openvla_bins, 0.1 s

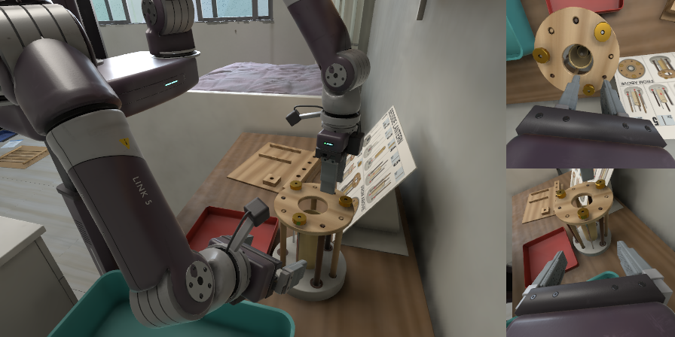R 31 146 477, 49 12 86, 82 27 -50, 94. L 165 27 597, 4 86 51, 55 -45 71, 40. Base. Camera 598, -4 -86 -52

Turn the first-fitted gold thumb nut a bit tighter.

128 128 128 128 128 128 255 125 126 129 127 96 110 109 128 128 128
